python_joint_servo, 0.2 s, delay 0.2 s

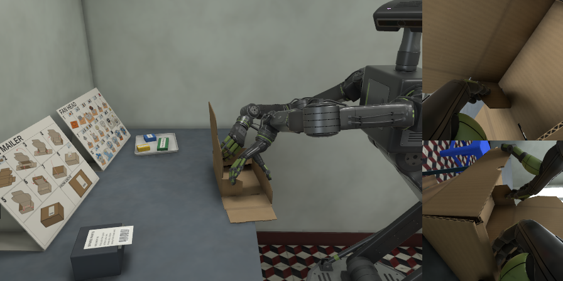R joints 49 35 -48 82 84 -48 -90, 614 -117 60, 67 14 -73, -15 99 5, 32, tips 16 19 125, 20 71 127, 4 62 125, -12 58 122, -27 60 109. L joints 90 12 -108 88 54 -95 82, 524 90 58, -11 43 -89, -98 -19 3, 96, tips 15 18 119, 22 -112 121, 0 -113 122, -13 -112 118, -28 -109 99. Torso joints 383. Base. Camera 610 1115 605, 5 -93 -36, -100 -4 -2
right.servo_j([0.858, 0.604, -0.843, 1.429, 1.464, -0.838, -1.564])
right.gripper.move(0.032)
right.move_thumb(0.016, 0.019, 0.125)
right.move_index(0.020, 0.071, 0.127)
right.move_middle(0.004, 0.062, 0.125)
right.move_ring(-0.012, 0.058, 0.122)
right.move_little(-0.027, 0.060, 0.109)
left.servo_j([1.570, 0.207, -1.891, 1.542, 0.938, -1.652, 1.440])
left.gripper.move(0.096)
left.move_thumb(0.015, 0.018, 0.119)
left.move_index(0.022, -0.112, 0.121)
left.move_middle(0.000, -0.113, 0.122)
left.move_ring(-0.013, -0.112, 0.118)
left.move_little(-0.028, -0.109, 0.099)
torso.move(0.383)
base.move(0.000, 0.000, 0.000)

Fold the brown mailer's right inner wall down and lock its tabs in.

right.servo_j([0.902, 0.598, -0.830, 1.409, 1.531, -0.928, -1.546])
right.gripper.move(0.013)
right.move_thumb(0.014, 0.025, 0.124)
right.move_index(0.021, 0.062, 0.125)
right.move_middle(0.004, 0.062, 0.124)
left.servo_j([1.565, 0.207, -1.891, 1.535, 0.950, -1.643, 1.424])
left.move_index(0.019, -0.109, 0.122)
left.move_middle(0.009, -0.108, 0.123)
left.move_ring(-0.012, -0.113, 0.118)
left.move_little(-0.029, -0.111, 0.097)
